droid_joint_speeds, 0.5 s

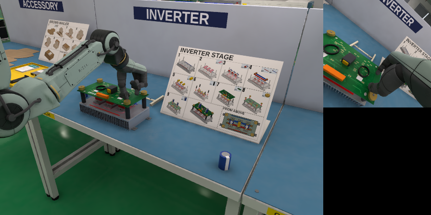R joints 0 -7 117 0 -71 0, 533 22 128, 4 0 -100, 100 0 4, 20, tips 26 29 149, 20 84 150, 8 52 90, -13 48 80. Torso joints 763. Base. Camera -119 -542 517, 74 49 -46, 55 -84 0

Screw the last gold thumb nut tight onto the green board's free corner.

[0.10, -0.12, 0.11, 0.07, 0.01, -0.10, 0.84, -0.001, -0.006, 0.000, 0.000, 0.000, 0.000, 0.000, 0.000, 0.000, 0.000, 0.000, 0.000, 0.000, 0.000, 0.000, 0.000]
